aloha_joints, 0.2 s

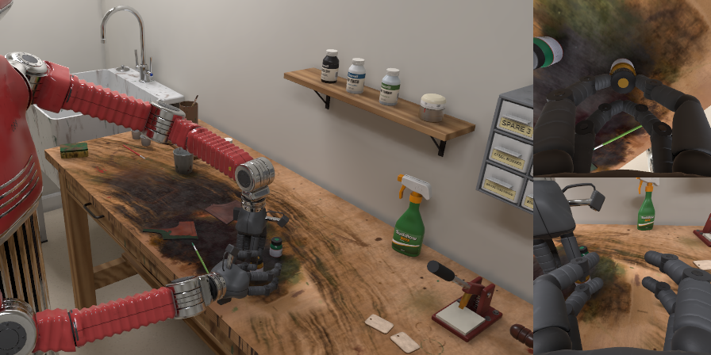R joints 30 7 -36 73 81 -24 29, 644 77 105, 60 78 -17, 80 -61 0, 53, tips 18 -34 146, 18 35 147, -18 34 147, -18 -34 147. L joints 66 27 -73 68 -113 86 -61, 599 196 48, -1 0 -100, -16 -99 0, 23, tips 18 20 145, 18 -19 145, -18 -3 146, -18 6 146. Torso joints 491. Camera 722 -995 874, -7 89 -45, 99 10 5
[1.151, 0.468, -1.277, 1.185, -1.970, 1.496, -1.060, 0.18, 0.018, 0.020, 0.145, 0.018, -0.019, 0.145, -0.018, -0.003, 0.146, -0.018, 0.006, 0.146, 0.528, 0.130, -0.637, 1.273, 1.414, -0.422, 0.515, 0.42, 0.018, -0.034, 0.146, 0.018, 0.035, 0.147, -0.018, 0.034, 0.147, -0.018, -0.034, 0.147, 0.491]

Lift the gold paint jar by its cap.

[1.157, 0.472, -1.275, 1.195, -1.967, 1.504, -1.055, 0.07, 0.018, -0.010, 0.130, 0.018, 0.022, 0.121, -0.018, 0.038, 0.113, -0.018, -0.034, 0.115, 0.528, 0.130, -0.637, 1.273, 1.414, -0.422, 0.515, 0.42, 0.018, -0.034, 0.146, 0.018, 0.034, 0.147, -0.018, 0.034, 0.147, -0.018, -0.034, 0.147, 0.491]
